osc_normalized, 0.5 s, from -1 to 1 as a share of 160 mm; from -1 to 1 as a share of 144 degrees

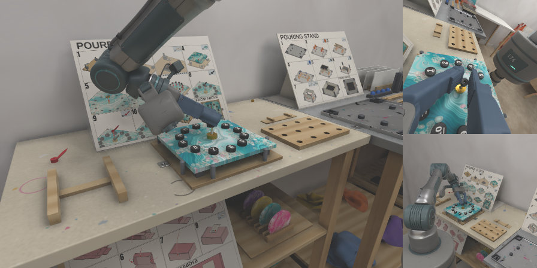R 581 34 78, -61 -62 -48, -76 64 15, 13. Base. Camera 253 497 280, 57 -72 -39, -79 -62 -2

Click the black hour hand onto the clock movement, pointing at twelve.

[0.000, -0.001, -0.041, 0.000, 0.000, 0.000, 1.00, 0.000, 0.000, 0.000]
